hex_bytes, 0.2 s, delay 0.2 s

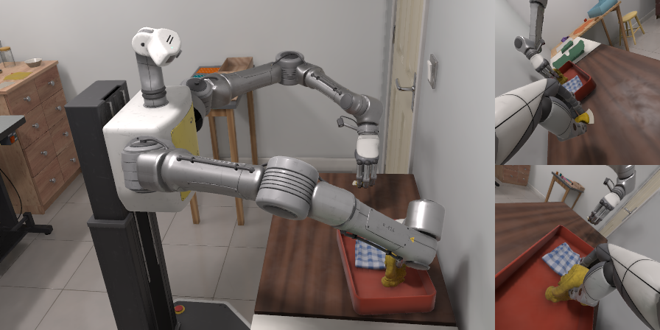R 323 823 969, 0 100 4, 4 -4 100, 12, tips 16 34 134, 25 63 136, 7 63 135, -11 58 132. L 303 792 1306, -1 100 -5, 15 5 99, 14, tips 16 -34 135, 25 -64 135, 7 -64 135, -11 -58 132. Base. Camera 1681, -4 47 88, 100 8 0

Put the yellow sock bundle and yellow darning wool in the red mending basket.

7FF74688C800800800E6B80080080080080080080080080080080080084E7007DD811802792E39800800800800800800800800800800800800800800800
